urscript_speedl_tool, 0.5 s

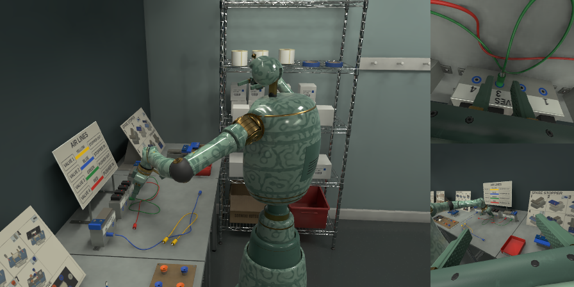R 176 377 2030, -83 17 -53, -54 -1 84, 110. L -366 770 1467, -40 92 3, -10 -1 -99, 30. Base. Camera 834, 0 34 94, 100 0 0

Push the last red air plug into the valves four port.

speedl(in_tool([0.000, 0.000, 0.000, 0.00, 0.00, 0.00]), a=5) # right
rq_move(0) # right
speedl(in_tool([0.034, 0.139, -0.062, -0.12, 0.13, 1.34]), a=5) # left
rq_move(185) # left
set_base([0.000, 0.000, 0.000])
